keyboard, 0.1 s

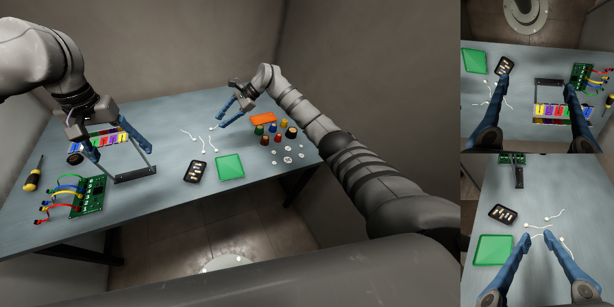R -39 469 556, -69 72 -10, -33 -19 92, 30. L -302 358 290, 0 100 0, -97 0 -22, 124. Camera 620, 0 78 62, 100 0 0

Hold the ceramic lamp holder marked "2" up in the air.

R> a11 f16 w19 k3 e5 j2
